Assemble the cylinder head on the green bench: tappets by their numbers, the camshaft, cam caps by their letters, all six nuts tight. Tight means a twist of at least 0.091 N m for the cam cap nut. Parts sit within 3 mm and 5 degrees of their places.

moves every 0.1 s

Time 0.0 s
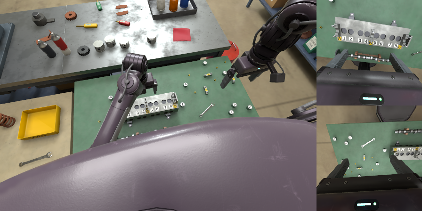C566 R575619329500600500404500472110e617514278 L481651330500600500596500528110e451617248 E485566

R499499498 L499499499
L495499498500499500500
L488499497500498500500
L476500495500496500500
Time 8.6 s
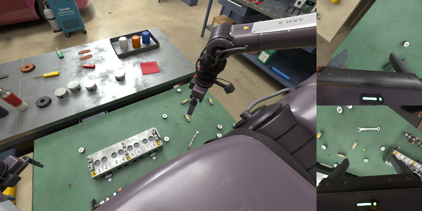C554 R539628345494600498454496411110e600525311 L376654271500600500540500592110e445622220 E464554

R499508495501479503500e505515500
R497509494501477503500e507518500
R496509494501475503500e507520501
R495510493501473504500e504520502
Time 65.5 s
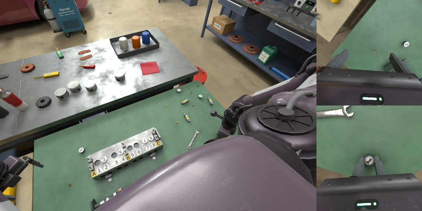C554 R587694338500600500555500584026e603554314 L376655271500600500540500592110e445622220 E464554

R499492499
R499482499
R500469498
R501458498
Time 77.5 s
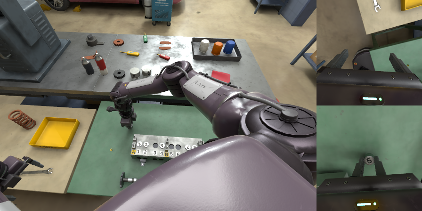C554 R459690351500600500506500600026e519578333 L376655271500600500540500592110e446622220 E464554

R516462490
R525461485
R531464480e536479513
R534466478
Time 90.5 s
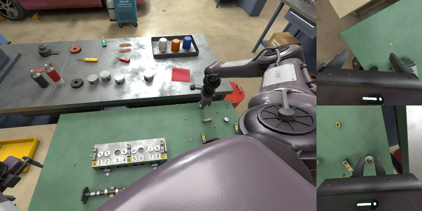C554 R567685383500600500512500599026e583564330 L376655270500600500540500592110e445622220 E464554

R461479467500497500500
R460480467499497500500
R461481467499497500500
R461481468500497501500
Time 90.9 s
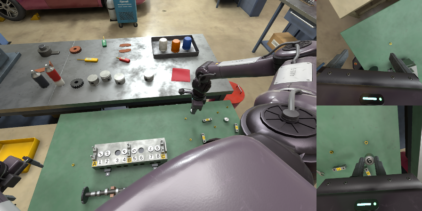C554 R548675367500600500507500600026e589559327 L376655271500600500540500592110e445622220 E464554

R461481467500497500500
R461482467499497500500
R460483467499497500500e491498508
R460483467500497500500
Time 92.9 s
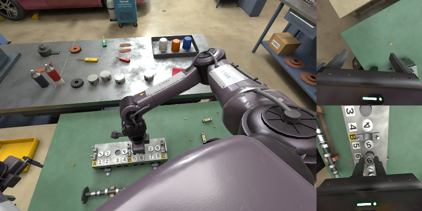C554 R479670310500600500488500599026e541573340 L376654271500600500540500592110e446622220 E464554

hold
R500504500
R500509501
R501511500
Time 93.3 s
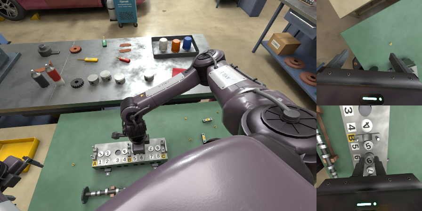C554 R479672310500600500488500599026e541573340 L376655271500600500540500592110e446622220 E464554

R501511500
R501510499
R501509499
R500505499
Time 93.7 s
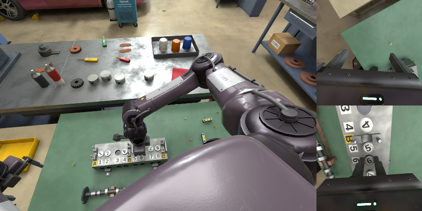C554 R479677310500600500488500599026e540576339 L376654271500600500540500592110e446622220 E464554

hold
hold
R501501500500500499513
hold
hold
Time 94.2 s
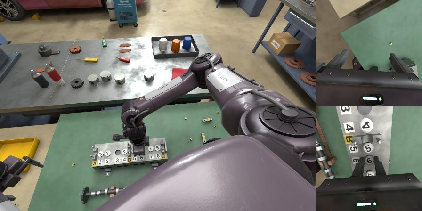C554 R479677310500600500487500599026e539576339 L376655271500600500540500592110e446622220 E464554

hold
R501498499
R503491500
R508483503500501501500
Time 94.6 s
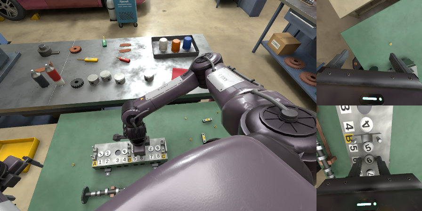C554 R480675310501600500487500599039e540575339 L376654271500600500540500592110e446622220 E464554

R520475508500503501500
R532470513500504500503
R540470516500504500500e543475501
R544474517500505499500
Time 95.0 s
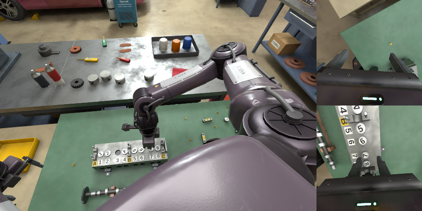C554 R490665315500600500492500600040e556566341 L376655271500600500540500592110e446622220 E464554

R546480519500506499500
R548487520500506500500
R549494520500506500500
R549500520500506500500
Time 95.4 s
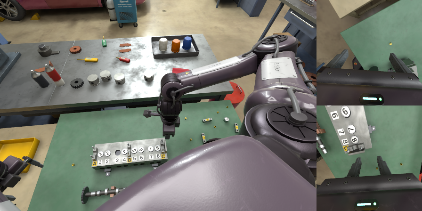C554 R513657326500600500502500600042e580559333 L376654271500600500540500592110e446622220 E464554

R550505520500506500500
R549507520500505499500
R549508520500505499500
R548509520500506500500
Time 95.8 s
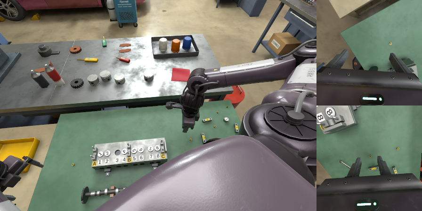C554 R535660335500600500511500599042e597554321 L376654271500600500540500592110e445622220 E464554

R548509520500506500500
R549510520500506500500
R549511520501506500500
R548511520501506500500
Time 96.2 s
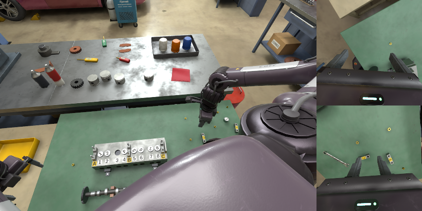C554 R554664344500600499519501598042e605550311 L376654271500600500540500592110e445622220 E464554

R547512519500506500500
R547512520500506500500
R547512520500506499500e500503499 Le499500499
R548513519500506499500
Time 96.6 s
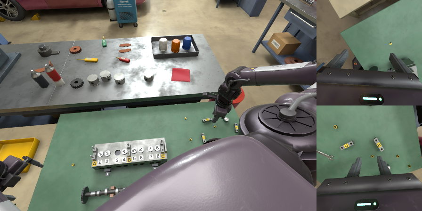C554 R575670354500600499528501596042e606550309 L376654271500600500540500592110e445622220 E464554

R547513520501505500500
R547514518501505500500
R542516517501505500500
R534519514500504500500
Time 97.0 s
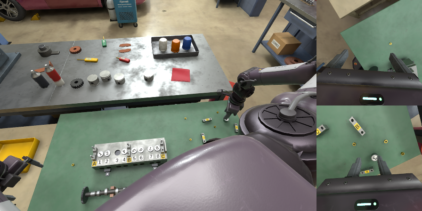C554 R598678364500600500537500593042e603552314 L376654271500600500540500592110e445622220 E464554

R520519508500503500500
R508517502
R501509499
R499501498501500499500
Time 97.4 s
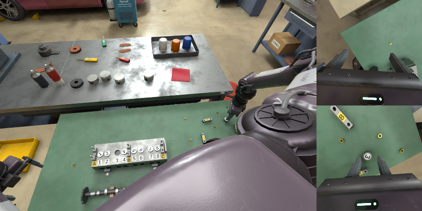C554 R604686366500600499539501592042e598556318 L376654271500600500540500592110e445622220 E464554

hold
R500499499
hold
hold
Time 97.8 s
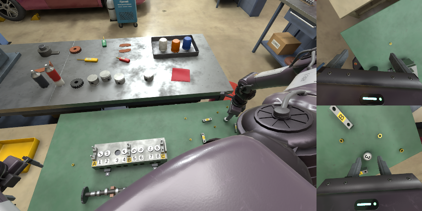C554 R604686367500600500539500592042e598556319 L376654271500600500540500592110e445622220 E464554

R500502497
R500507496
R500511496
R500513496
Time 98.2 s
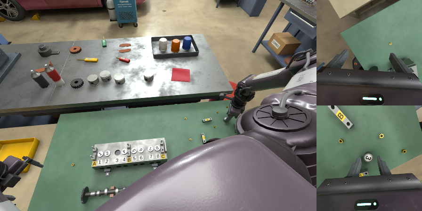C554 R604688366500600500539500592042e597558320 L376654271500600500540500592110e445622220 E464554

R500512498
R500509499
hold
hold
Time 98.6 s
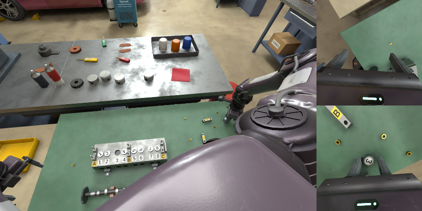C554 R604693365500600500539500592042e595561321 L376654271500600500540500592110e445622220 E464554

R500498499500500500460
R500499499500500500460
R500499499500500500460
hold
hold
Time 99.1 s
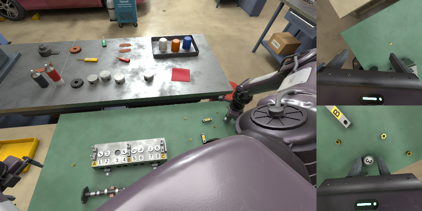C554 R604693365500600499539501592040e595561322 L376654271500600500540500592110e445622220 E464554

R499499499501500500467
hold
R500499498500500500500
hold
R500499499
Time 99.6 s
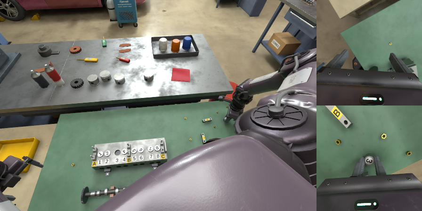C554 R604693365500600500539500592026e595561322 L376654271500600500540500592110e445622220 E464554

hold
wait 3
R499490499
R497480498
R489469495500499500500
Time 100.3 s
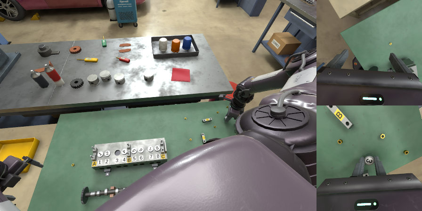C554 R603689365500600500539500592026e597558319 L376654271500600500540500592110e445622220 E464554

R478462490500498500500
R465466486500497500500
R456475482500495500500
R452480481499495500500
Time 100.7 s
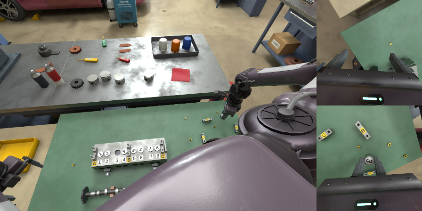C554 R589675360500600500534499594026e605550311 L376654271500600500540500592110e445622220 E464554

R451481482499496500500
R452482482500496500500e502500498
R452482481500495501500e500502501
R451481480500495501500e497503505
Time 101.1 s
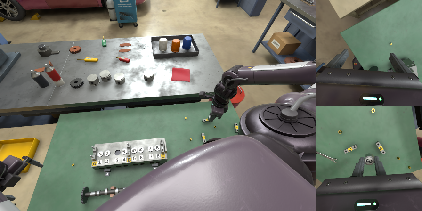C554 R570668353500600500529500596026e606549309 L376654271500600500540500592110e445622220 E464554

R451482481500495500500e493504510
R451483481500495500500
R451483481499496500500
R451483481499495500500
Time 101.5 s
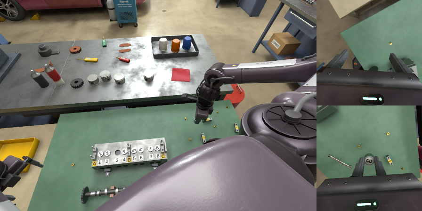C554 R546659343500600500520500598026e602551315 L376654271500600500540500592110e445622220 E464554

R451484481500495500500
R451484481500495500500e473507529
R450484481500495500500e467506531
R451485481500496500500e462505531
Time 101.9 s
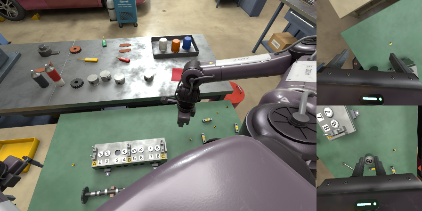C554 R524652335500600500513500599026e591555326 L376654271500600500540500592110e445622220 E464554

R451487480500495500500
R450488480500495500500
R449489479500495501500e445497526
R449492480500495501500e440488523
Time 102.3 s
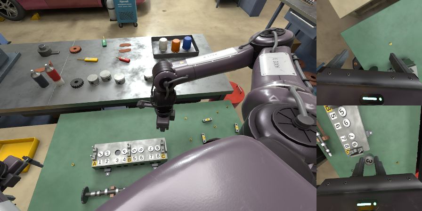C554 R505648327500600500506500600026e570555339 L376654271500600500540500592110e445622220 E464554

R449494480500495500500e437485519
R449499480500495500500e436489512
R449503481500495500500e438497505
R450508480500495501500e442506499
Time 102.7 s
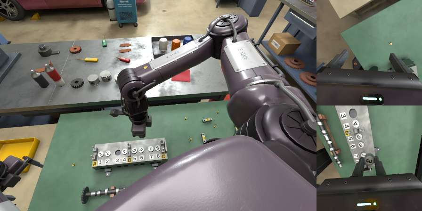C554 R479647318501600500497500600026e542551344 L376655271500600500540500592110e446622220 E464554

R451512480500495501500e445511494
R452516481500495501500e446514489
R455522482500496501500e449516485
R465532486500497501500
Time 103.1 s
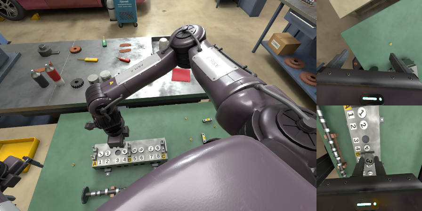C554 R458655309500600500490500600026e518557339 L376654271500600500540500592110e446622220 E464554

R475537490500497501500
R488532495e485523489
R498522499e496518494
R502511500
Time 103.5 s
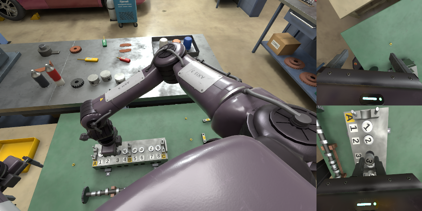C554 R451669306500600500488500599026e511566334 L377655271500600500540500592110e447622220 E464554

R502502500500500500500
hold
hold
hold
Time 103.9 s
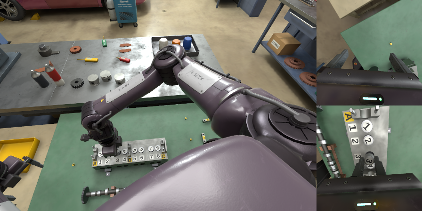C554 R451670306500600500488500599026e511567334 L376655271500600500540500592110e446622220 E464554

hold
R502500500
R503500500
hold
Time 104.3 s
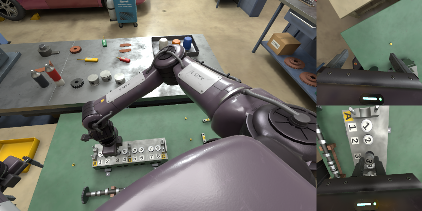C554 R451670307500600500488500599026e511567334 L376655271500600500540500592110e446622220 E464554

hold
hold
R501504500
R501509501
R501511500
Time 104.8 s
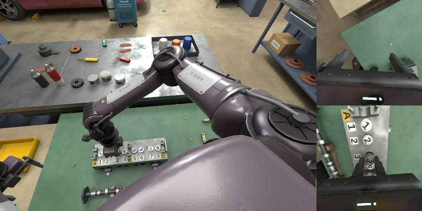C554 R451671307500600500488500599026e511568334 L376655271500600500540500592110e446622220 E464554

R501511499
R501510499
R501508500
R501504500
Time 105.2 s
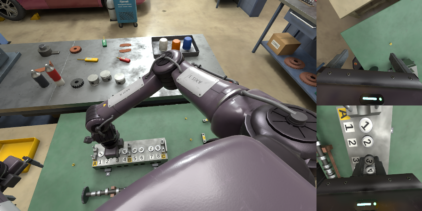C554 R451677307500600499488501599026e510570333 L376655271500600500540500592110e446622220 E464554

R501501500
hold
hold
R501501500501500500513
hold
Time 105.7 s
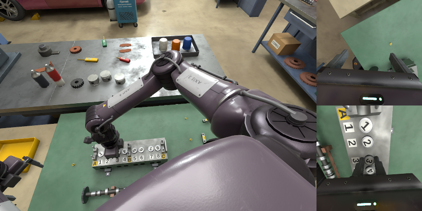C554 R451677307500600500487500599026e510570332 L376655271500600500540500592110e446622220 E464554

hold
hold
hold
hold
hold
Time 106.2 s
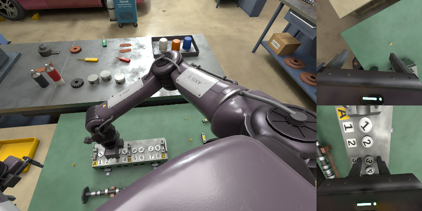C554 R451677307500600500488500599039e510570332 L376655271500600500540500592110e446622220 E464554

hold
R501496499500501500500
R502488497
R503483490500504500503
R506484479500509500500
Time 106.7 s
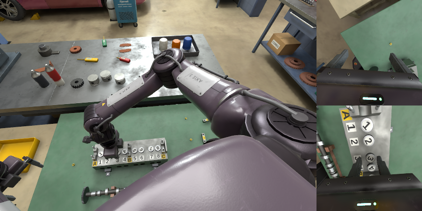C554 R451674306500600500489500599039e510569333 L376655271500600500540500592110e446622220 E464554

R507488468500513500500
R509494460500516500500
R510499457500517500500
R510501457500517500500
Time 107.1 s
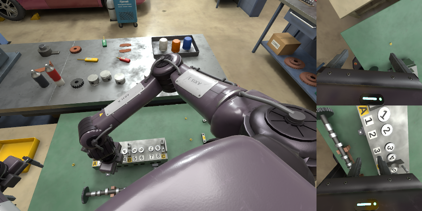C554 R455670289500600500514500599042e509573331 L376655271500600500540500592110e446622220 E464554

R509502458500517500500e486510488
R509504459500517500500e481503487
R508507466500514500500
R506509477500510500500
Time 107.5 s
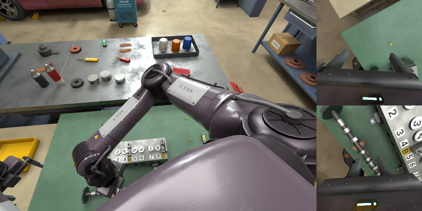C554 R459671273500600500535500594042e502576325 L376655271500600500540500592110e446622220 E464554

R505513487500506500500
R503516495
R501513499500511500500
R501506500500530500500
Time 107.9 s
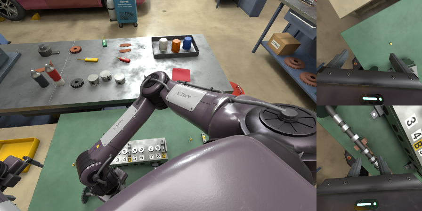C554 R460678268500600500548500587042e501581322 L376655271500600500540500592110e446622220 E464554

R502501500500544500500
R501499500500548501500e508509500
R501499500500547501500e502502500
R501499499500547500500e498497500
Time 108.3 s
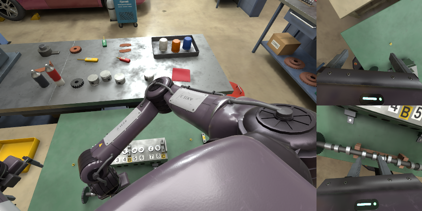C554 R460678268500600500593500536042e504585322 L376655271500600500540500592110e446622220 E464554

R501500499500548500500e500500500
R501500500500548500500e500500500
R502500500500548500500e501502500
R501499500500548500500e500500500
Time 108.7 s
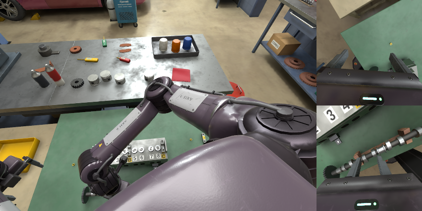C554 R460678268500600500593500463042e504585322 L376655271500600500540500592110e446622220 E464554

R501499499500548500500e500500500
R501499500500547500500e498498500
R501500500500547500500e501501500
R501499500500548500500e500500500
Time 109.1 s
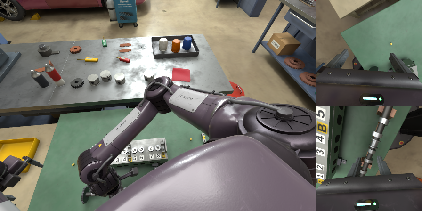C554 R460678268500600500544500410042e504586322 L376655271500600500540500592110e446622220 E464554

R502499499500537500500
R501499499500517500500
hold
R501500500
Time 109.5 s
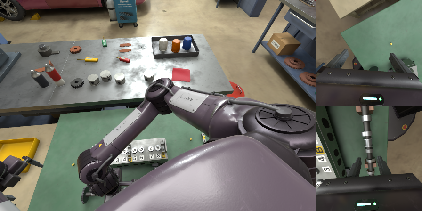C554 R460678268500600500512500401042e505586322 L376654271500600500540500592110e446622220 E464554

hold
hold
R501506499501500500500
R501512498502500501500e496502495
R501517499503500501500
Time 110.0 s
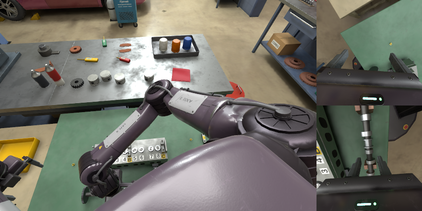C554 R460681268500600502512502401042e504587320 L376654271500600500540500592110e446622220 E464554

R501519500503500500500
R502517500502500500500
R501513500502500501500
R501508500
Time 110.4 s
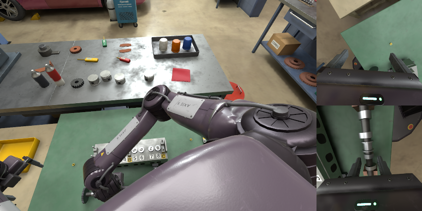C554 R460688268500600505512505401042e503590317 L376655271500600500540500592110e446622220 E464554

hold
hold
R501499500500500500460
R501499501500500500460
R501499500500500500460
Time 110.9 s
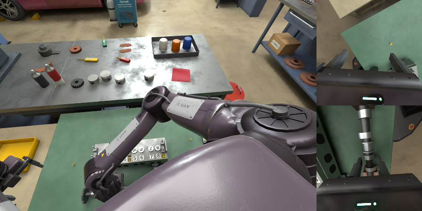C554 R460690268500600506512506401037e503590317 L376655271500600500540500592110e446622220 E464554

R501499500500500500463
hold
hold
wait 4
R501492500
